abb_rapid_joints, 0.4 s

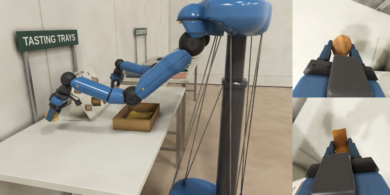R joints 13 49 52 -14 -74 27, 766 -429 80, 38 -32 -87, -64 -77 0, 43. L joints 11 43 69 2 -81 -3, 762 346 107, 50 7 -86, 14 -99 0, 56. Torso joints 617. Base. Camera -43 1291 531, 29 -91 -28, -96 -29 -2
T_ROB_R: MoveAbsJ [13.3,48.9,52.0,-13.5,-74.1,27.0], vmax, fine, tool0;
T_ROB_R: g_MoveTo 42.8;
T_ROB_L: MoveAbsJ [11.3,42.6,69.0,1.7,-81.4,-3.2], vmax, fine, tool0;
T_ROB_L: g_MoveTo 55.6;
Set_torso [616.6];
Set_base [0.0,0.0,0.0];

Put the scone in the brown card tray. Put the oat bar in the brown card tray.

T_ROB_R: MoveAbsJ [14.7,41.7,71.0,-9.4,-84.1,17.3], vmax, fine, tool0;
T_ROB_R: g_MoveTo 41.1;
T_ROB_L: MoveAbsJ [9.8,31.4,92.0,1.9,-93.6,-3.5], vmax, fine, tool0;
T_ROB_L: g_MoveTo 53.4;
Set_base [0.1,0.0,0.0];
